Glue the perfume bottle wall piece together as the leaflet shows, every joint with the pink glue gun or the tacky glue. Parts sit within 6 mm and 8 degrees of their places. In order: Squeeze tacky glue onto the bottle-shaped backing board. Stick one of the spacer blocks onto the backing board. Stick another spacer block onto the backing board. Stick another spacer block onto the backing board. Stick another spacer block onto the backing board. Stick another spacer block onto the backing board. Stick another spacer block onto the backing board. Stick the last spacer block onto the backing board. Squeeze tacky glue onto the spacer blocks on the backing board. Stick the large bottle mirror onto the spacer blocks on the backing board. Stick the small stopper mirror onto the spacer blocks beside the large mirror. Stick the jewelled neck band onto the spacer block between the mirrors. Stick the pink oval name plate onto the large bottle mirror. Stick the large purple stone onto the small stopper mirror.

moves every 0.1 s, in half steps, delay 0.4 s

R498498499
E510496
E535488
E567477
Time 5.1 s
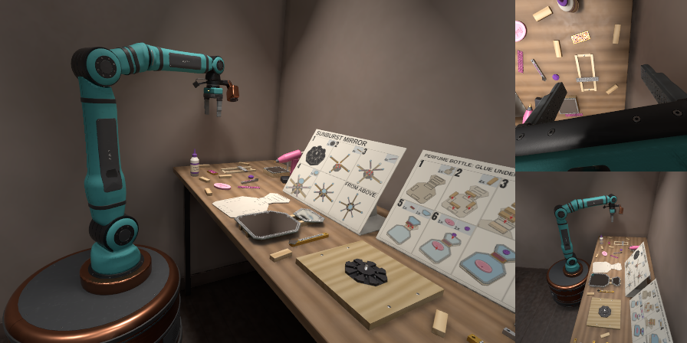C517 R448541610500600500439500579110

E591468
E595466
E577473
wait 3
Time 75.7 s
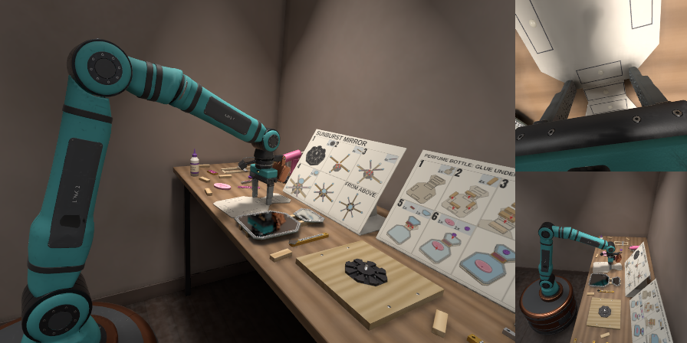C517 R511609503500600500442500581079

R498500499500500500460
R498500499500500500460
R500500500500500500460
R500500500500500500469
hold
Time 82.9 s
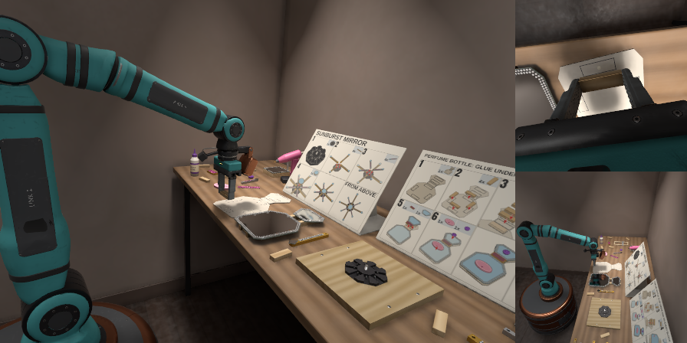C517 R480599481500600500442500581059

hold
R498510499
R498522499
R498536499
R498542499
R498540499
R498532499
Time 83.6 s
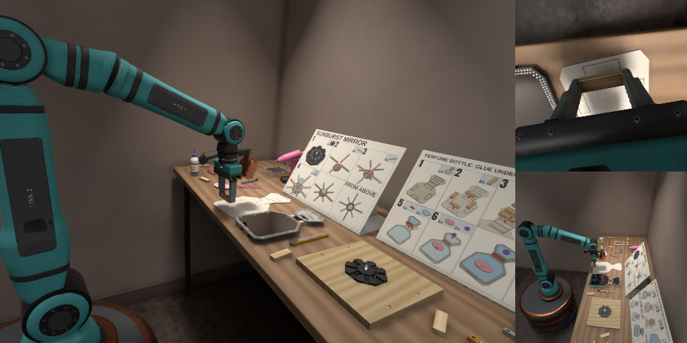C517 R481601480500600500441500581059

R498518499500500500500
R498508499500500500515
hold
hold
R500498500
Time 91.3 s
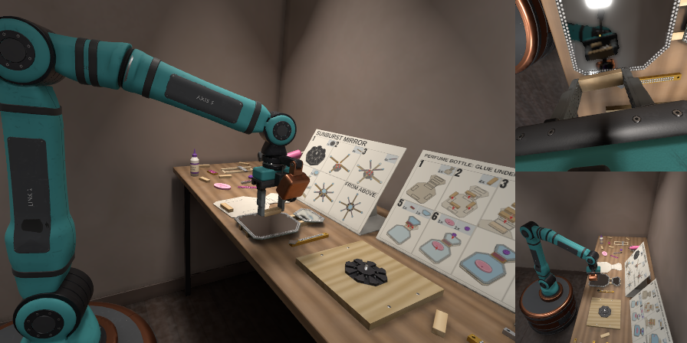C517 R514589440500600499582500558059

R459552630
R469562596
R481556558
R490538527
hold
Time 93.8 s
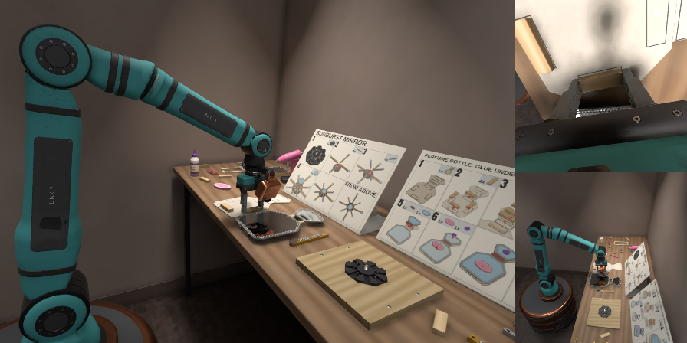C517 R503609478500600500581500559074

R498484499
R498466503
R493436517500502500500
R485412538500504500503
R471406578500508500500
R460416614500508500500
R448434644500510500500
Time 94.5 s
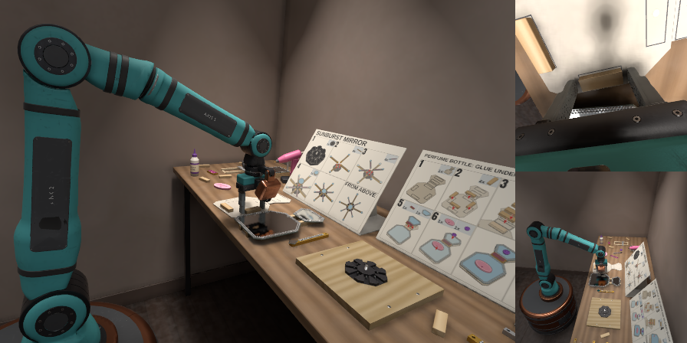C517 R503607478500600500581500559074

R443450659500508500500
R442462665500510500500
R440470668502508501500
R439478669502508501503
R439484671502508501500
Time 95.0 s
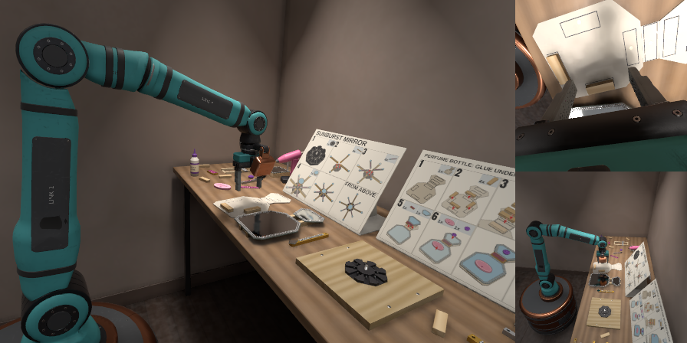C517 R497591496501600500584500554077

R440492672502508501500
R441500671502508501500
R441508671502508501500
R439516670502510501500
R442530664502510501500
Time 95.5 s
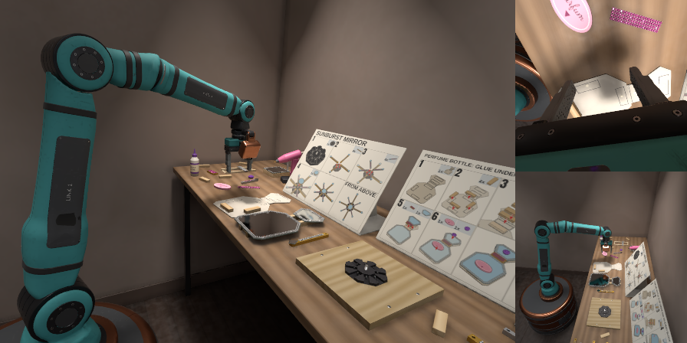C517 R485586529501600499587500549080

R445542650502510501500
R458554615502508501500
R471556579502506501500
R485542542
hold
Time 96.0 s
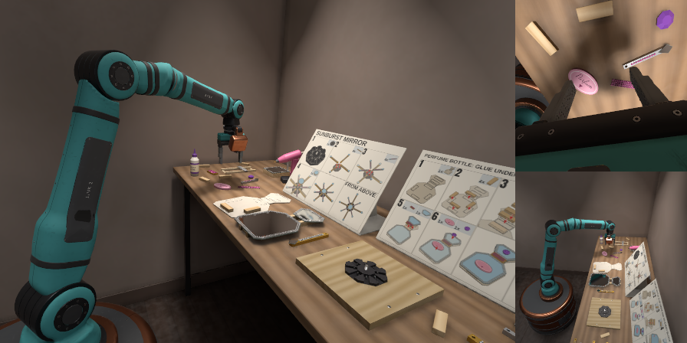C517 R474589563501600499590500544080

hold
hold
hold
hold
hold
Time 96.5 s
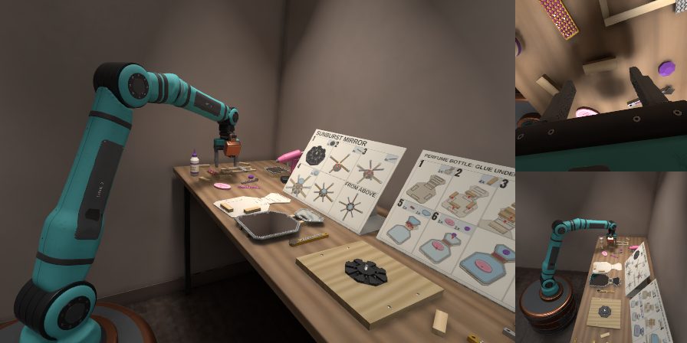C517 R469597576500600499591500541080

hold
R502496496
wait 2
R499514497
R497534497
R497554497
R497560497
R497552497
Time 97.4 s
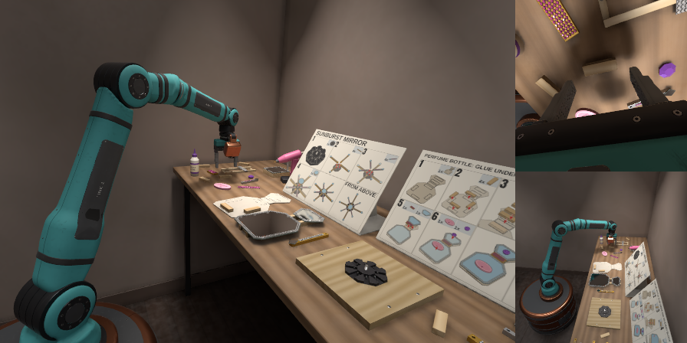C517 R470597576500600500591500541080

R499538497
R499522497
hold
hold
hold
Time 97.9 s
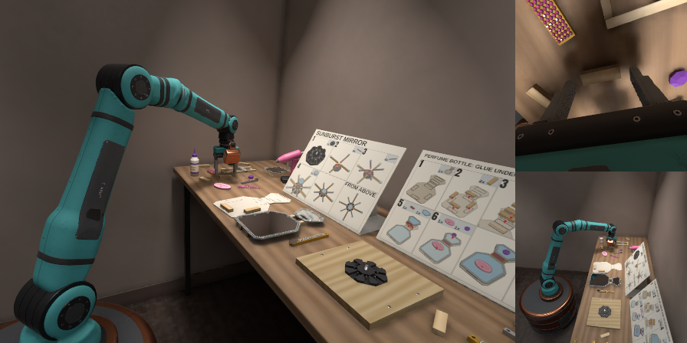C517 R469607576500600500591500541080

hold
R501496498500502500460
R501496498500502500460
R501496498500500500460
R499498497500500500460
R499498497500500500490
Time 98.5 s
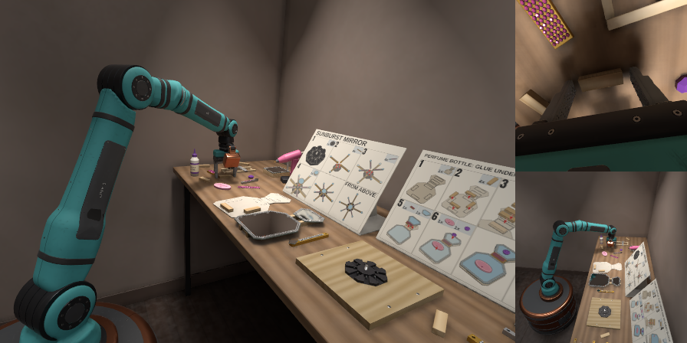C517 R469610576500600500591500541080

R499498497502500501490
R499490497502500501490
R499476497
R502452490500498500500
R506424472500496500500
R514408438500494500500
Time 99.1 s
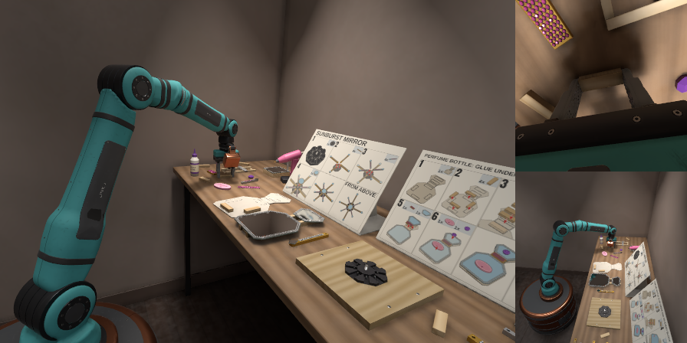C517 R469610576500600500591500540059

R522406398500490500500
R530420364500488500500
R534438341500488500500
R537456328500488500500
R538470324498488499500
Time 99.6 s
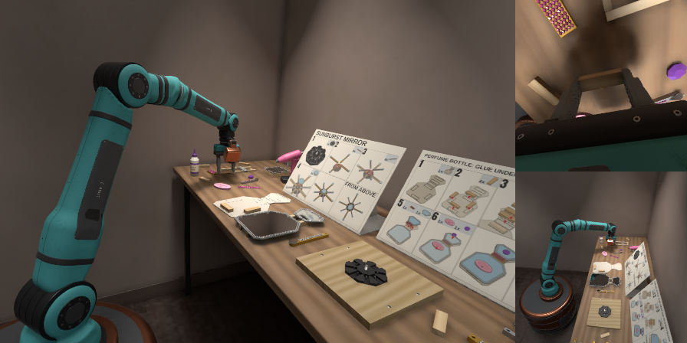C517 R470599571500600500591500542059

R538486320498488499500
R538498322498488499500
R538516325498488499500
R536534332498488499500
R530550358498490499500
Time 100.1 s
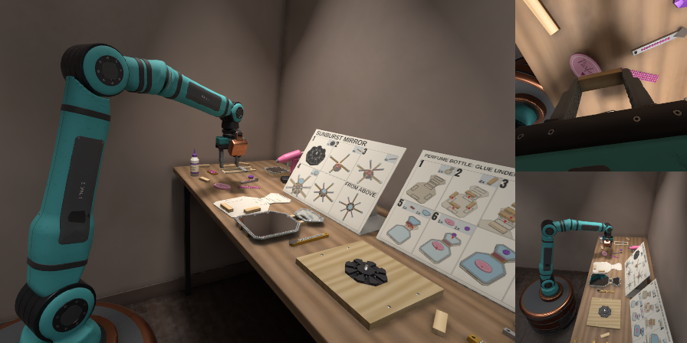C517 R477589540500600501587500550059

R521562394498492499500
R512556436498494499500
R506538467
hold
hold
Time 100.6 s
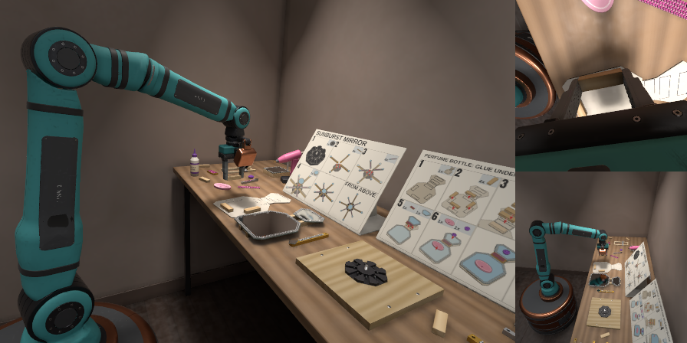C517 R484594508500600501583500556059

hold
hold
hold
hold
hold
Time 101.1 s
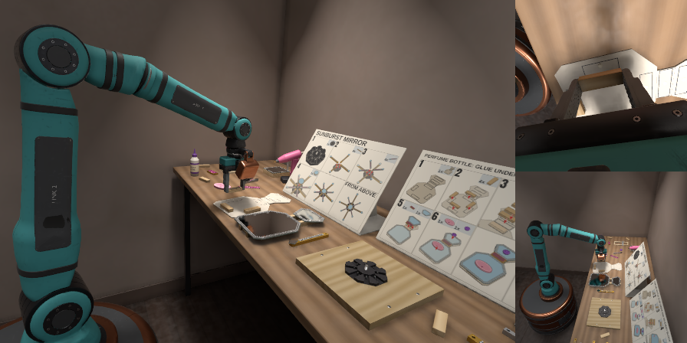C517 R485600502500600500581500558059

hold
R497510500
R497522500
R497536500
R499542502
R500540500
R498532499
hold
R498506499500498500515
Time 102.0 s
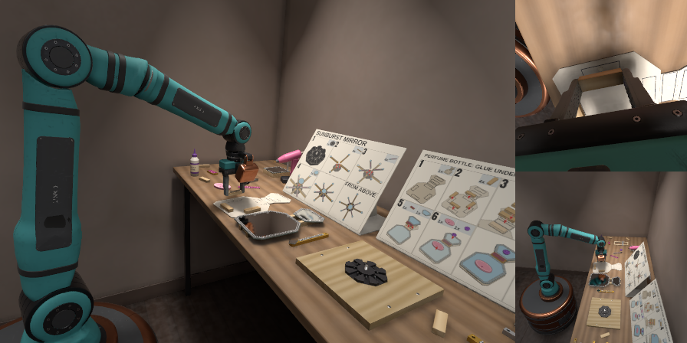C517 R485605503500600500581500558059

hold
hold
hold
hold
hold
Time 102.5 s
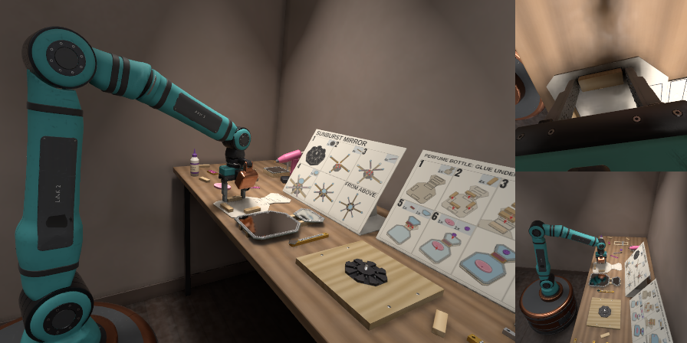C517 R485609503500600500581500559074

R498484499
R497466500501498498500
R493434510501482496500
R482408524500460493503
R460400553498432489500
R440408583499412486500
R420428609499400482500
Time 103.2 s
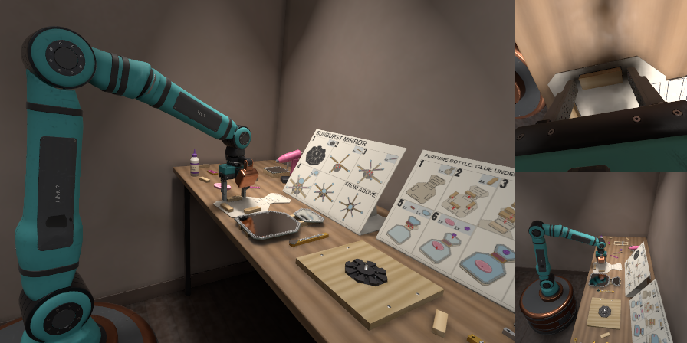C517 R485605503500600500580500560074

R408444627500394483500
R401460635499392482500
R397474640500392483503
R397492641501392484500
R398506637501392482500
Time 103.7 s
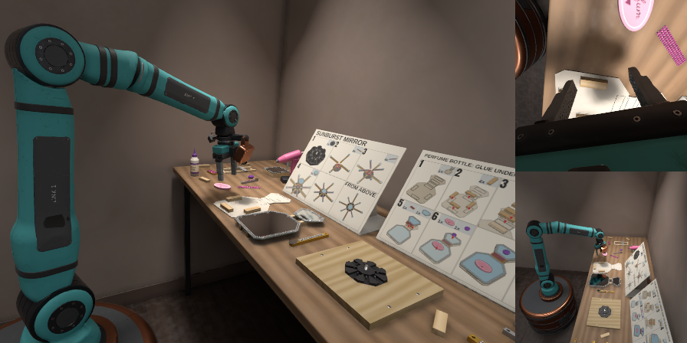C517 R474589519510600502535495593077

R407528627501394484500
R416544611502400484500
R439556583501416487500
R460558553502436489500
R481542526502460494500
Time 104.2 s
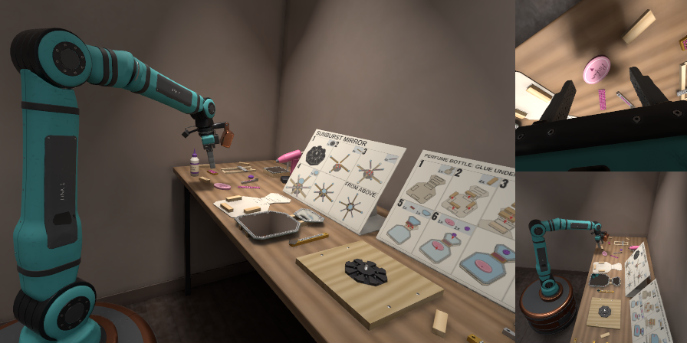C517 R455587546518598511463497593080

R492524509
hold
hold
hold
hold
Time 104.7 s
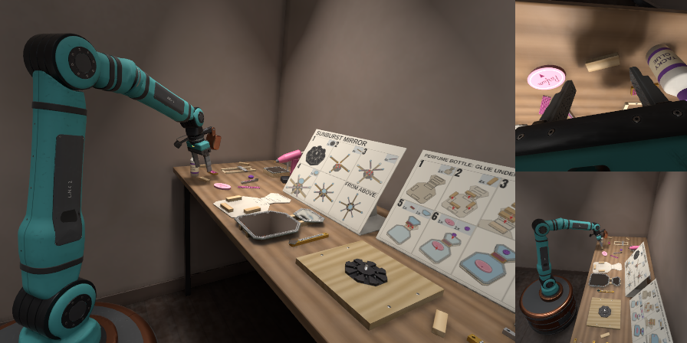C517 R446597557518597518428501569080

hold
hold
R500496497
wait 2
R501514499
R503532503
R505552506
R508560509
R507552507
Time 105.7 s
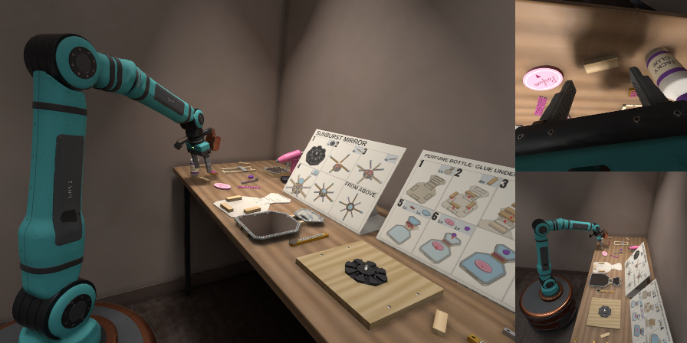C517 R446597558518597519427500569080

R505538506
R503520503
hold
hold
R500498497
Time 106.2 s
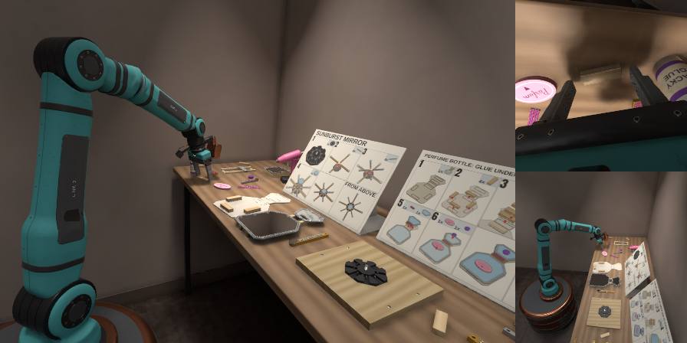C517 R448608560518597519427500569080

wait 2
R500496497500500500460
R500496497500500500460
R500496497500500500460
R499498499500500500490
R499490499500500500490
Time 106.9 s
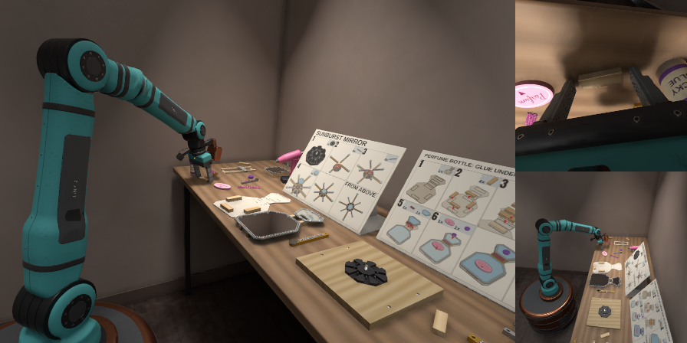C517 R448609560518597519427500569072

R499478499500500500490
R506456492
R518430481500502500500
R542414460500506500500
R571412433500508500500
R595424409500510500500
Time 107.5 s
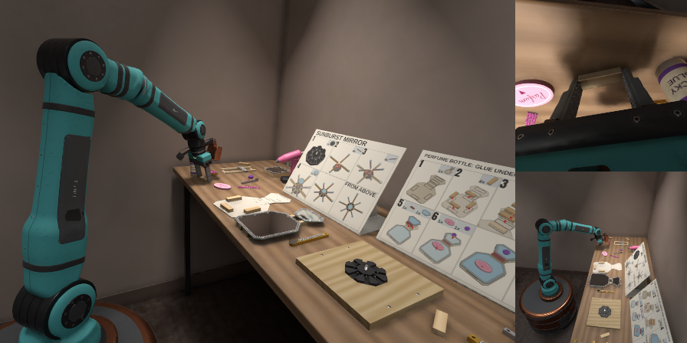C517 R448608560518597518427500569059

R613438392500510500500
R620454385500510500500
R625466382500510500500
R626478380500510497500
R628486378500510497500
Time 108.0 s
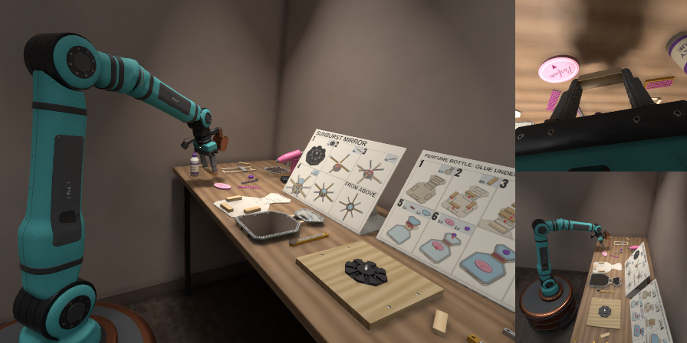C517 R459593549518597518430500571059

R628498378500510497500
R628508378498510499500
R624522382498510499500
R619536388498510499500
R599550405498510499500
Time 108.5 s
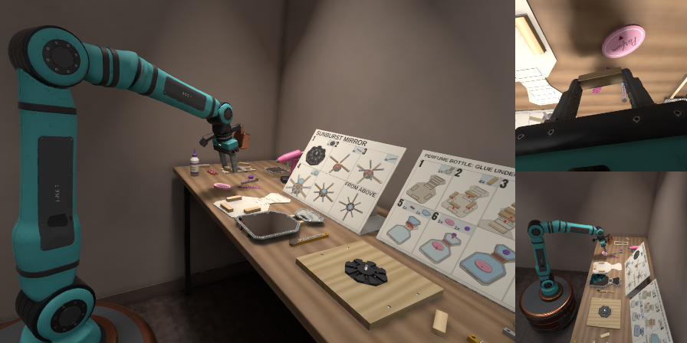C517 R483587527519597518435499576059

R573560430
R543554457498506499500
hold
hold
hold
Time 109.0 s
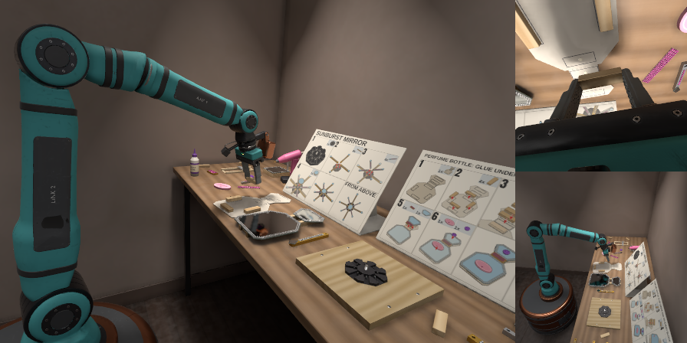C517 R506593505520597516440499580059

R500500497
hold
hold
hold
R500498500
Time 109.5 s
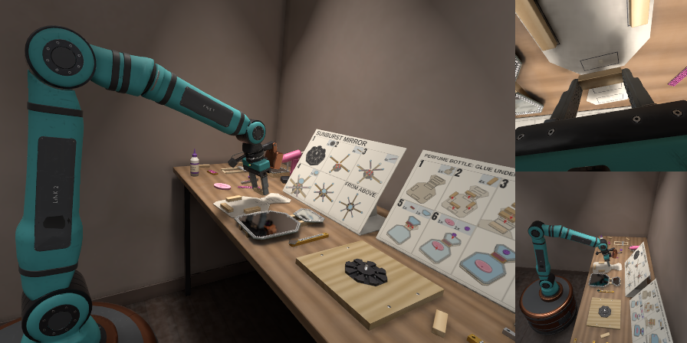C517 R510599502521597515442500581059

R499498502
hold
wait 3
R498510499
R498522499
R498536499
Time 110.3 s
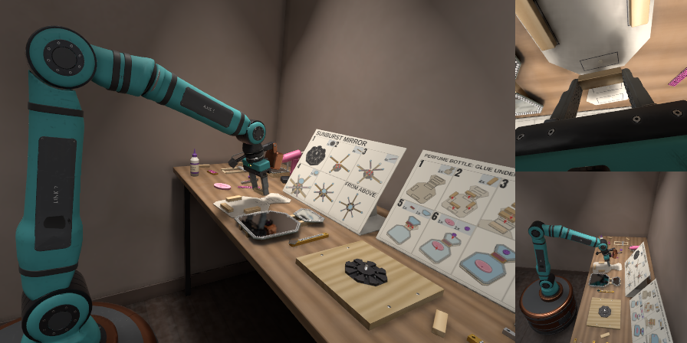C517 R510599502521597515442500581059

R498544499
R497540498
R498530499
R498516499
R498508499501500498515
hold
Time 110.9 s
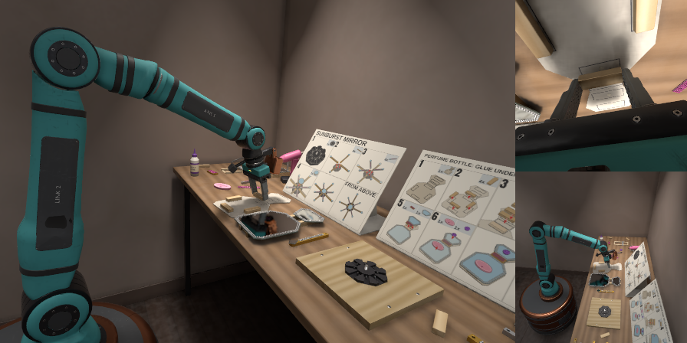C517 R510606502521597515442500581059

R498498499
hold
hold
hold
R498484499
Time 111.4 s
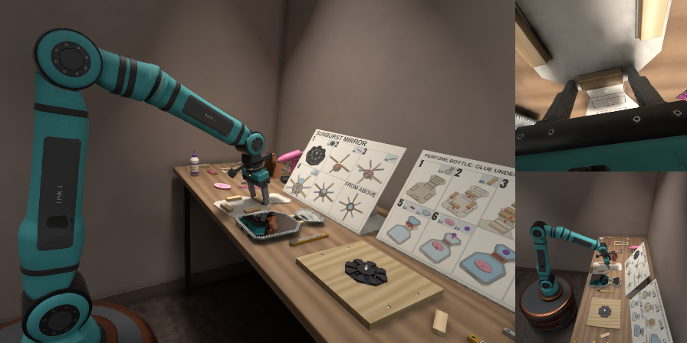C517 R510608502521596515442500581074

R500468497
R507442483500508503500
R520424462499518504500
R541420429500530507500
R560428396499536509503
R575442370499538509500
R582454358500538509500
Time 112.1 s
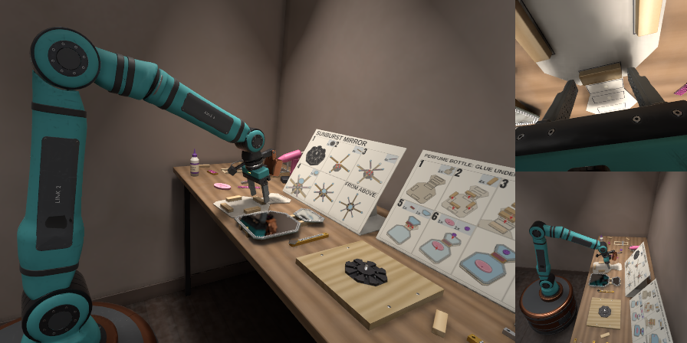C517 R510603501521597515443500582074

R585464354499536506500
R586472351500534506500
R587476351498532506500
R586480349498532508500
R587482349498532506500
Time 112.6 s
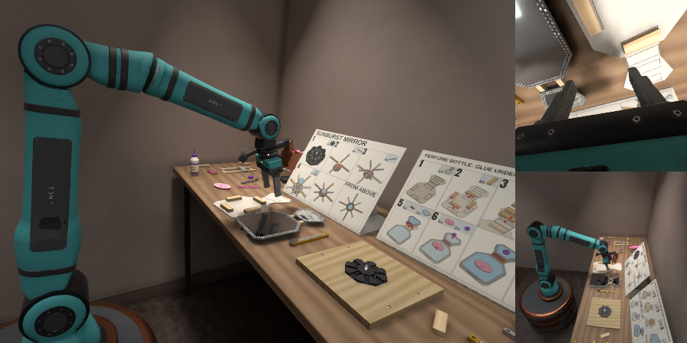C517 R523591480518598511464497593077

R587486351499532506500
R586488350499532506500
R587490350499530506503
R586492350498530506500
R586494351498530506500
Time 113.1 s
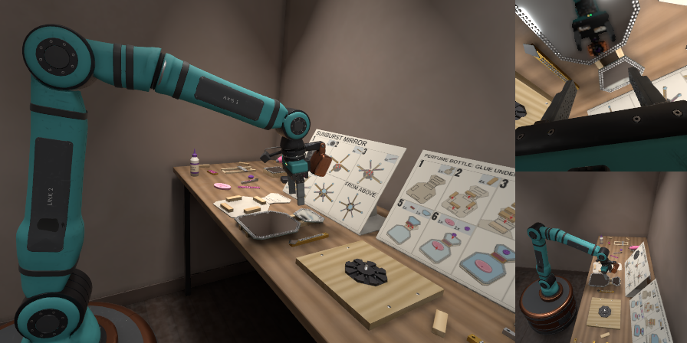C517 R540587451515599507486495599077

R586498352498532506500
R587500350498532506500
R587502350499532506500
R587504351499532506500
R587508352499532506500
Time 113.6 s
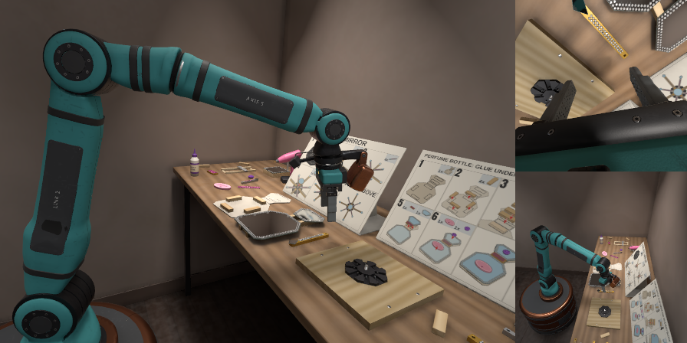C517 R557585422512599504507495600080

R586510352497532507500
R586516352498534507500
R583522354499536509500
R580530359499538509500
R573538371499538507500
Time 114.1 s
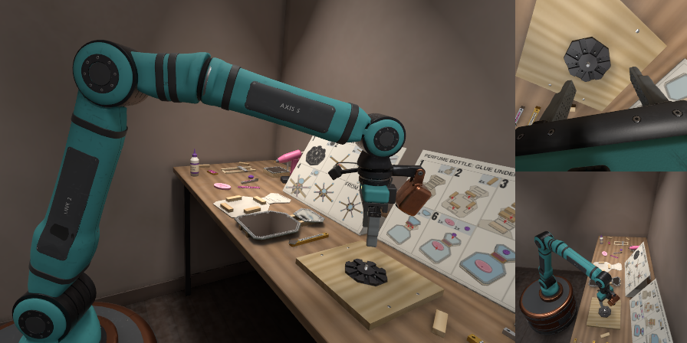C517 R575586393508600502528496596080

R556544401499534507500
R537544431498528505500
R520532464
R508518483498510501500
hold
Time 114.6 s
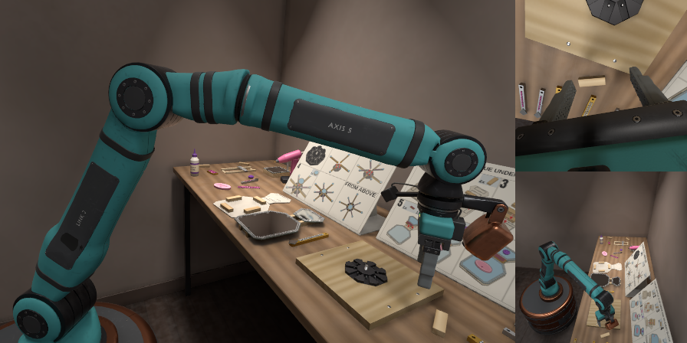C517 R591592365502600501551498586080

hold
R498498501
hold
hold
hold
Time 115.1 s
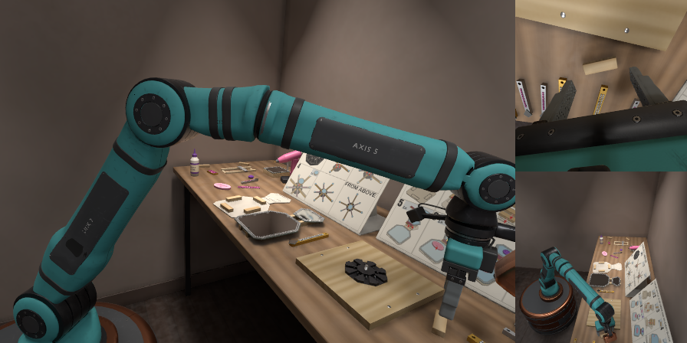C517 R595597358500600500560500580080

R497496502
hold
R497494502
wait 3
R496516501
R493534500
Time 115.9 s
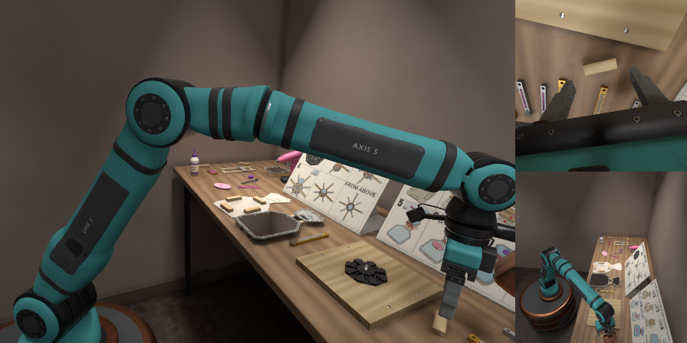C517 R595597359500600500560500580080

R493554500
R493560500
R496554501
R496540501
hold
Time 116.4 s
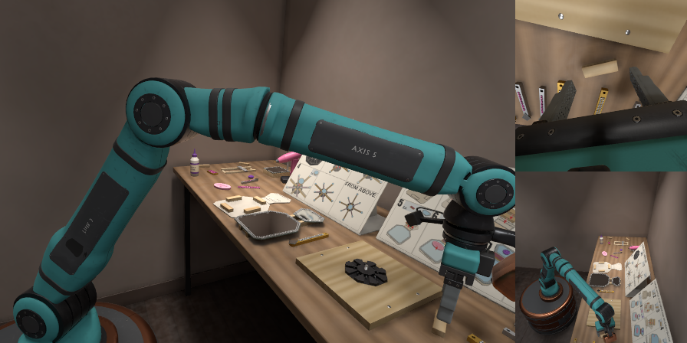C517 R594602359500600500560500580080

R496508501
hold
hold
hold
R500496500500500500460
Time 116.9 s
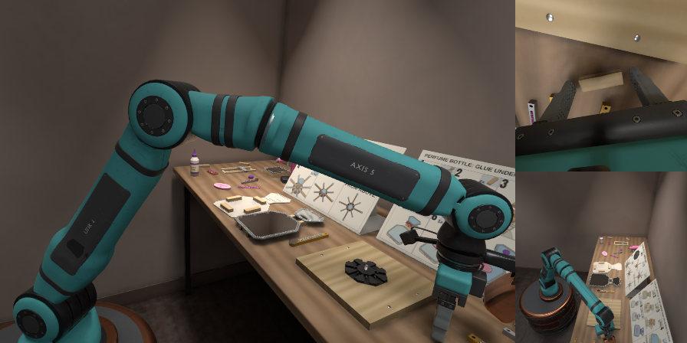C517 R594610359500600500560500580080

R498496501500500500460
R498496501500500500460
R498496501500500500490
R497494500500500500490
R497484500500500500490
R497468502500498500500
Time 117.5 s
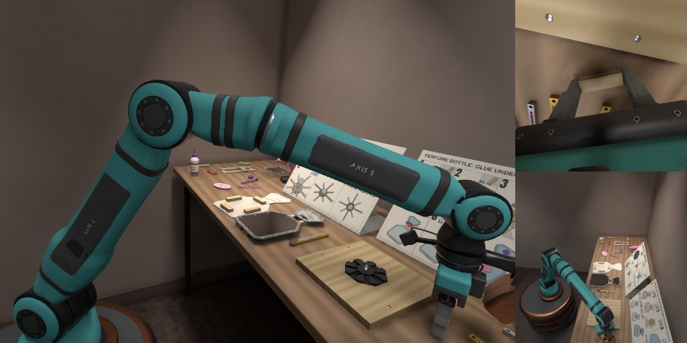C517 R594610359500600500560500580059

R488444521500488500500
R478426544500478500500
R458424582500468500500
R444432613500464500500
R432444638500464500500
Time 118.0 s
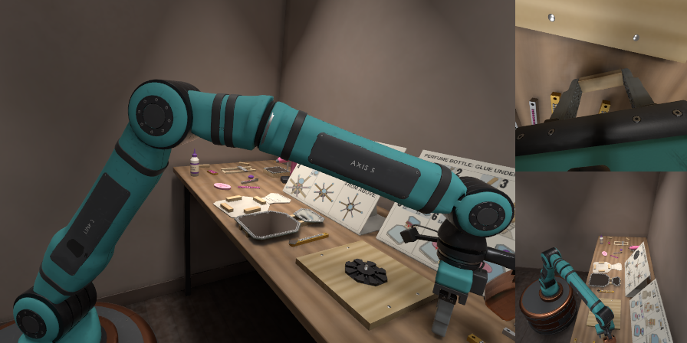C517 R594606359500600500559500581059

R429456650502464499500
R427464653502466499500
R426472653502466499500
R425476655500468500500
R424478656500468500500
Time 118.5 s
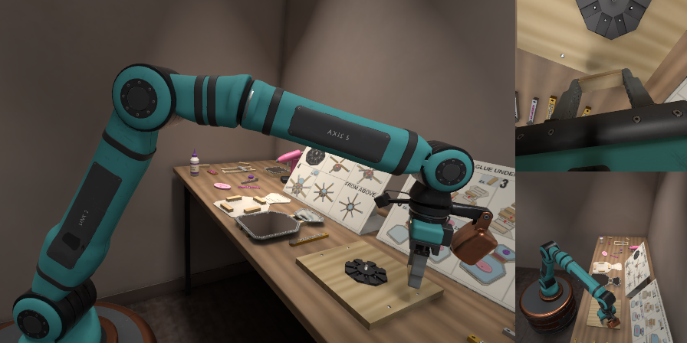C517 R584594381500600499539500592059

R424482657501468502500
R424484656502468502500
R424488658502470502500
R424488657502470500500
R423490657502470500500
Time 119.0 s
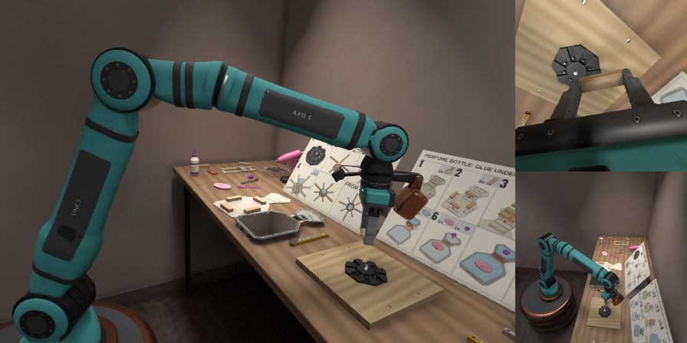C517 R570590411500600499517501598059

R425492658502470500500
R425496658502470500500
R426498657502470500500
R423502659502468500500
R425504658502468500500
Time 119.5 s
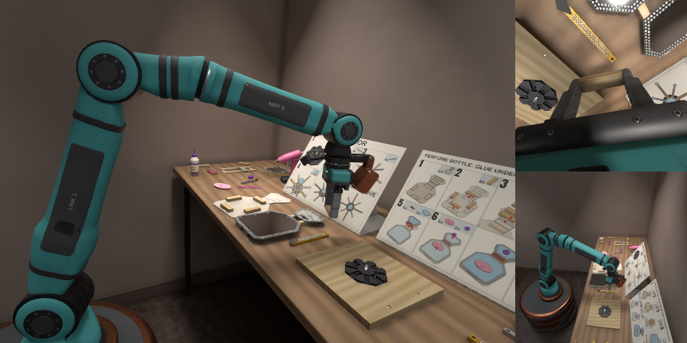C517 R555588442500600500496500600059

R425506658502468500500
R426510658502468500500
R425514656502466500500
R426520655502464501500
R428530648502464501500
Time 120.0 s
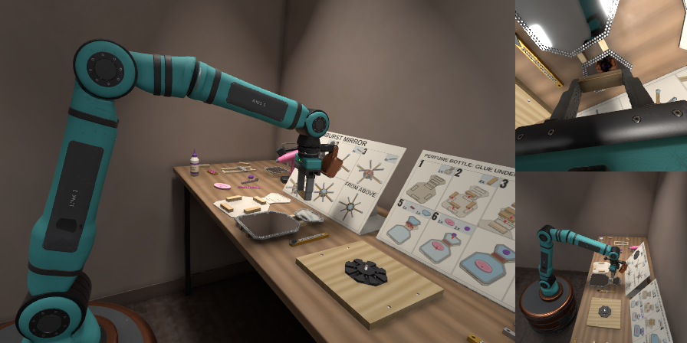C517 R541589472500600500475500597059

R434538637502464501500
R449546608502466501500
R465546574502472501500
R481534540502480501500
hold
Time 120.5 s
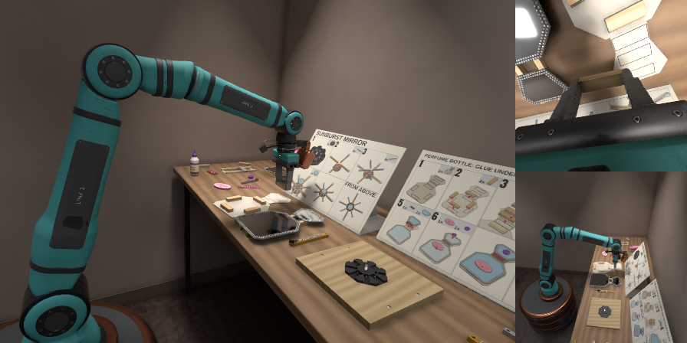C517 R527593502500600500453500588059

R497506505500496500500
hold
hold
hold
hold
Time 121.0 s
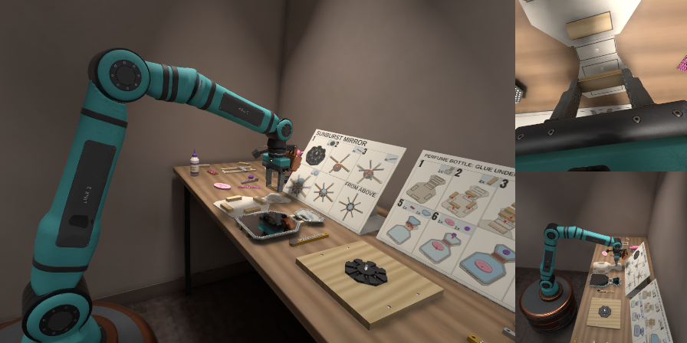C517 R523600512500600500441500581059

hold
R500498497
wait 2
R500510497
R500522497
R500536497
R501542498
R498540499
